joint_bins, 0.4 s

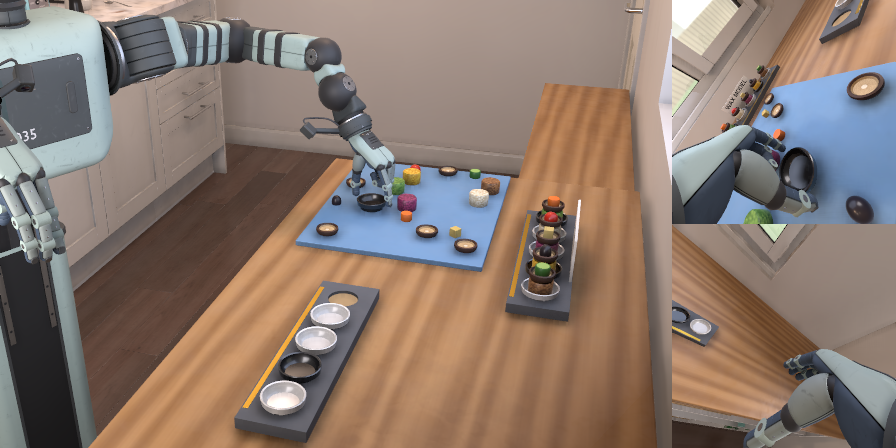R joints 151 43 51 109 64 -9 -28, 511 -234 285, 0 0 -100, 100 0 0, 81, tips 13 -10 103, 18 89 104, 3 90 105, -11 90 102. L joints 111 115 68 114 53 8 -94, 346 499 35, 0 -1 -100, -100 -2 0, 44, tips 13 -1 105, 12 -78 106, 5 -36 63, -9 -34 55. Torso joints 752. Base. Camera 1221 -558 639, -61 66 -43, 74 67 0

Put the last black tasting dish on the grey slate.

128 128 128 128 128 128 128 255 128 128 128 128 128 128 128 128 128 128 128 128 128 128 124 126 123 129 126 122 128 125 127 128 131 127 128 128 128 128 128 127 128 128 128 128
